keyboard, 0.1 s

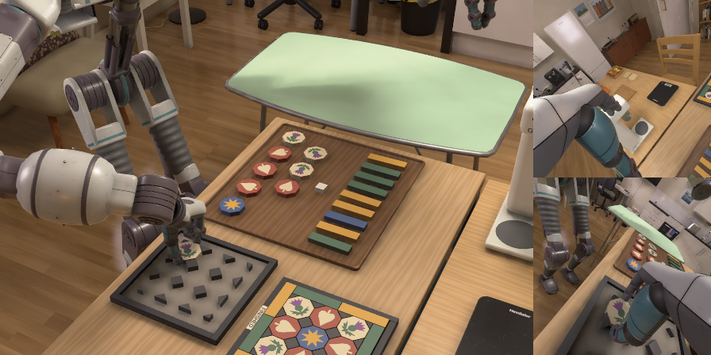R -191 1103 1237, -1 100 0, 48 0 88, 34, tips 21 21 153, 21 95 155, 9 56 78. L 370 636 1437, 0 100 0, -65 0 76, 119, tips 22 14 152, 30 -130 154, 6 -130 154. Camera 1135, -1 59 80, 100 1 0

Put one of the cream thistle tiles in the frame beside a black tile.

R> x1 thumb 0 -11 1 index -1 10 1
